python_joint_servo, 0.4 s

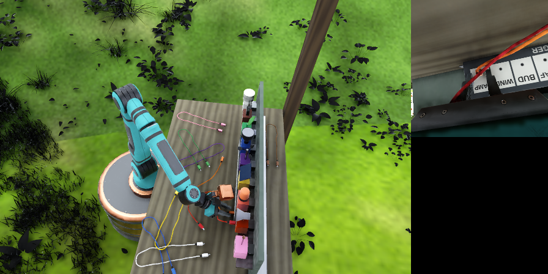R joints 38 -4 124 76 38 -100, 645 -290 872, 84 10 -54, -12 99 0, 28. Base. Camera 662 -924 2198, -14 62 -77, 97 23 2
arm.servo_j([0.666, -0.061, 2.170, 1.321, 0.661, -1.747])
arm.gripper.move(0.028)
base.move(0.000, 0.000, 0.000)

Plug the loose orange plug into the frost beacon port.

arm.servo_j([0.727, -0.154, 2.145, 1.033, 0.768, -1.501])
